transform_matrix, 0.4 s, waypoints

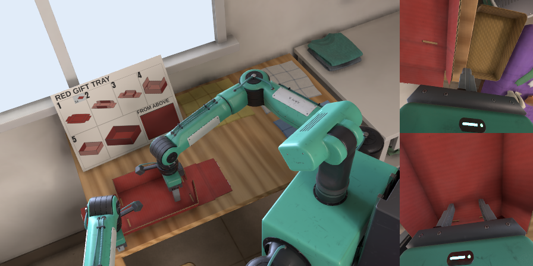R 570 49 775, 0 0 -100, 86 -50 0, 60. L 556 318 799, 1 0 -100, -87 50 -1, 0. Base. Camera -170 663 2040, 47 -50 -72, -79 -61 -9
right matrix: 0.505 0.863 -0.002 0.570 0.863 -0.505 0.000 0.049 -0.001 -0.001 -1.000 0.775; gripper: 0.060
left matrix: -0.495 -0.869 0.005 0.556 -0.869 0.495 -0.002 0.318 -0.001 -0.006 -1.000 0.799; gripper: 0.000
base: 0.000 0.000 0.000

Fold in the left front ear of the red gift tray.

right matrix: 0.506 0.863 -0.007 0.570 0.863 -0.506 0.001 0.049 -0.003 -0.006 -1.000 0.767
left matrix: -0.495 -0.869 0.005 0.557 -0.869 0.495 -0.003 0.318 0.000 -0.006 -1.000 0.792
